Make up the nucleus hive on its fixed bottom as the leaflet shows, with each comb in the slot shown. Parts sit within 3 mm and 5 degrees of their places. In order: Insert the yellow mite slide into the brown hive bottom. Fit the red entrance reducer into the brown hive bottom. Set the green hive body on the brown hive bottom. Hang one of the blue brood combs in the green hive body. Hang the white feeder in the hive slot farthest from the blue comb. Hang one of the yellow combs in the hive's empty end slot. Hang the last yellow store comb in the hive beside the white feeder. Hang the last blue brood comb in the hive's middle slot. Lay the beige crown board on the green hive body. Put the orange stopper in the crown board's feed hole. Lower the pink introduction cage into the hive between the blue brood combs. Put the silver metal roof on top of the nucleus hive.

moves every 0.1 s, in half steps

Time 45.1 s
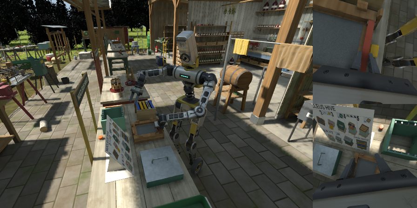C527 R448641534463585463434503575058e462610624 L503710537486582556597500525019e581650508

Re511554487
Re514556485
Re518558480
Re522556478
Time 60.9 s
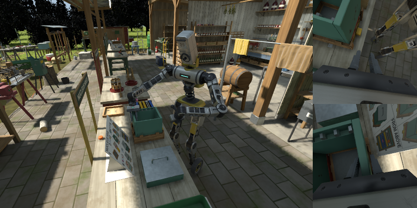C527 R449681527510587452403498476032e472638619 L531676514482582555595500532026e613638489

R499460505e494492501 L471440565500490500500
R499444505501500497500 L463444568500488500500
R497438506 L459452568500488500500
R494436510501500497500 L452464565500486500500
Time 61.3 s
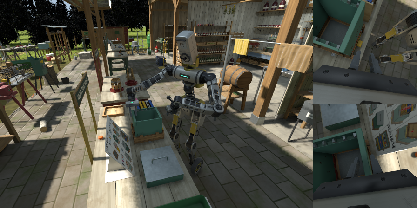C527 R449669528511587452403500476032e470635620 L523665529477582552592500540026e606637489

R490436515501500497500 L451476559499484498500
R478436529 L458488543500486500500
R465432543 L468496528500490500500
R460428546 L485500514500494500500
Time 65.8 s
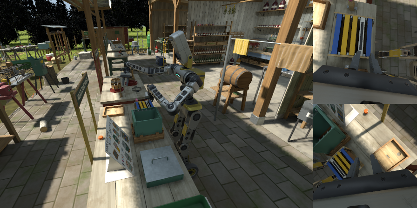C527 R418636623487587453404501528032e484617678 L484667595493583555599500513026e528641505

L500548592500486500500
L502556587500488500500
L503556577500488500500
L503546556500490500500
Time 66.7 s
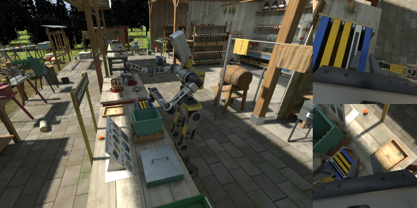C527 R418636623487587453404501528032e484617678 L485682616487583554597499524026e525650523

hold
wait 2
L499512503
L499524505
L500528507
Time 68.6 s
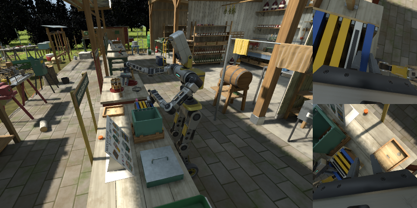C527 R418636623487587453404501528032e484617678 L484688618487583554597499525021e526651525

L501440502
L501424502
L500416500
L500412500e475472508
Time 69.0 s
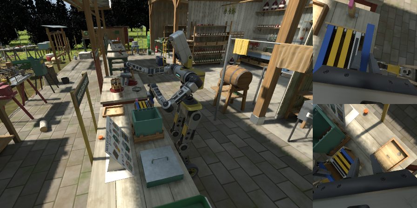C527 R418636623487587453404501528032e484617678 L484671618487583554597500525021e521646525

L500412500
L501416502
L500432500
L500450500
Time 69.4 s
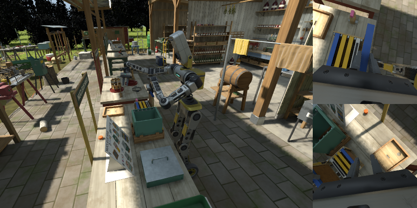C527 R418636623487587453404501528032e484617678 L484655618487583554597499525021e516639527

L498474501
hold
hold
hold
L497480483
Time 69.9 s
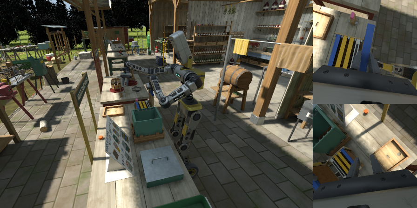C527 R418636623487587453404501528032e484617678 L484653618487583554597499525021e515638527

L496456465
L496442445
L498440429
L498444418
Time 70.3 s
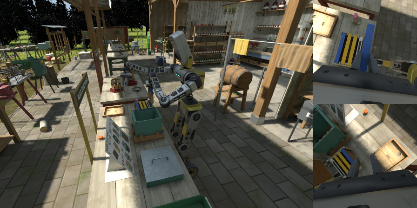C527 R418636623487587453404501528032e484617678 L483641607487583554597499525021e514633519

L499452410e518486443
L500462405
L501472402
L502478400
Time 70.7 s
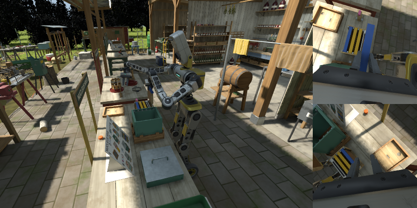C527 R418636623487587453404501528032e484617678 L483633586486583554597500525021e520630506

L502482400
L502488400
L502496397
L501504398
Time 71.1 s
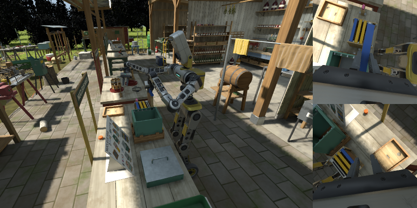C527 R418636623487587453404501528032e484617678 L484630564487583554597500525021e530628492

L500514401
L500528408e556514465
L499542419e556518472
L499558450
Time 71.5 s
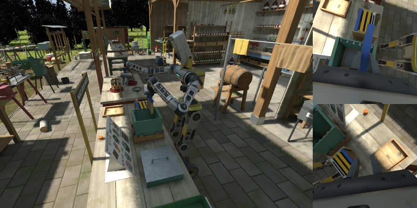C527 R418636623487587453404501528032e484617678 L484636543487583554597499525021e543631483

L499572478
L500580496
L499584498
L500584500
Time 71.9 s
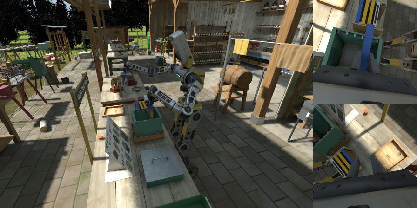C527 R418636623487587453404501528032e484617678 L483653540487583554597499525021e550636483

L502580499
L500564500
L500546500
L500522500
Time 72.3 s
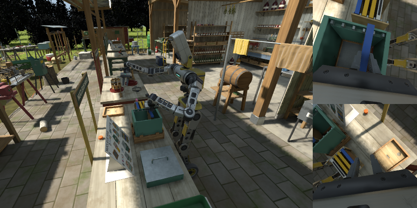C527 R418636623487587453404501528032e484617678 L483667540487583554597499525021e555641484

L501506502
hold
hold
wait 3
L502506499501500502500
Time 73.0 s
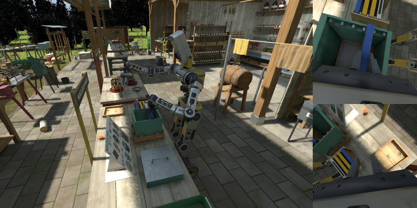C527 R418636623487587453404501528032e484617678 L483668541487583554597500525021e555641484

L502514499
L500520500
L500520500
L500518500
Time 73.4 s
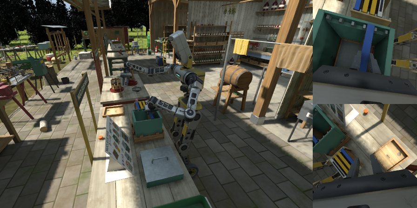C527 R418636623487587453404501528032e484617678 L484673541486583554597500525021e557642484

L499516498
hold
L500502500
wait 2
L500502500500502500510
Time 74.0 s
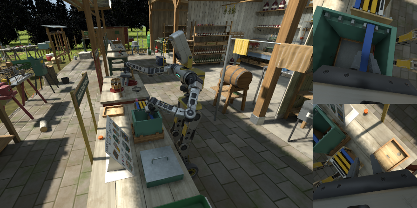C527 R418636623487587453404501528032e484617678 L484674540486583554597500525021e557643484

L500502500500502500505
L500502500500500500500
hold
L502486499
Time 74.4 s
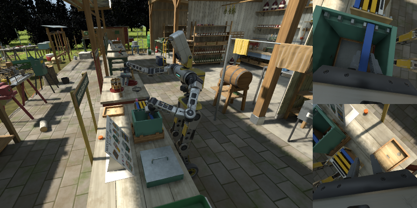C527 R418636623487587453404501528032e484617678 L484674540486583554597500524026e557643484

L501464495
L500446496
L499438503
L497442527501500502500
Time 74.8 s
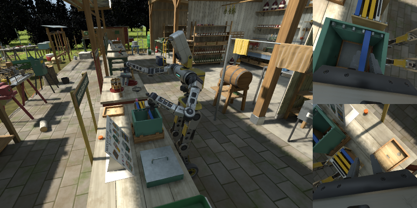C527 R418636623487587453404501528032e484617678 L484662541486583554597500525026e555640483

L494454561
L492474586
L492494597e446522546
L491508600502500499500e451528551
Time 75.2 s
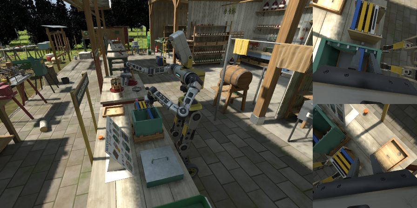C527 R418636623487587453404501528032e484617678 L482658560486583555597500524026e544642489

L493516599
L494522596
L494526596
L493530595
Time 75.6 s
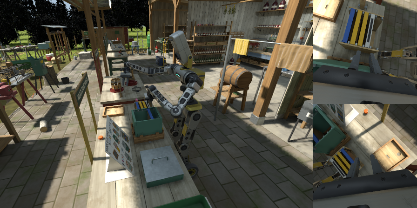C527 R418636623487587453404501528032e484617678 L481663581486582555597500524026e535646502

L492534593
L493538592503500501500
L492542590
L488548583e485522566
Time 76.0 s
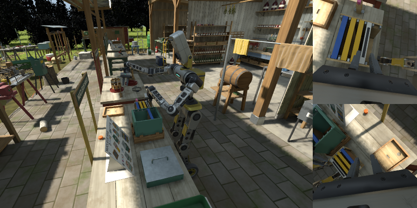C527 R418636623487587453404501528032e484617678 L479672601486582556597500524026e529650515

L484552576e492520565
L485548562
L489536541
L494522522
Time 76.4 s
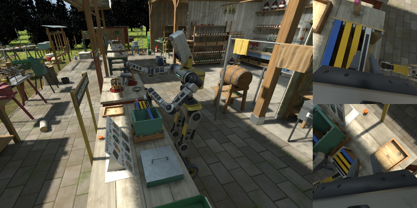C527 R418636623487587453404501528032e484617678 L476681613486582556597500524026e527653527

L495508507
L498502501
hold
hold
L499514503
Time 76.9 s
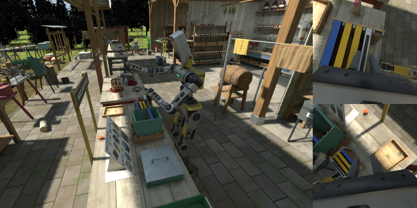C527 R418636623487587453404501528032e484617678 L476682614486582556597500524026e527654528

L499526505
L500528507
L499524505
L499522505
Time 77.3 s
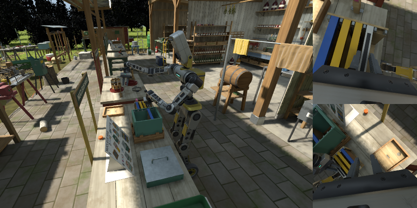C527 R418636623487587453404501528032e484617678 L475688615486582556597500524026e528655529

L499518505
L499510503
hold
L500500500
L500500500500500500474
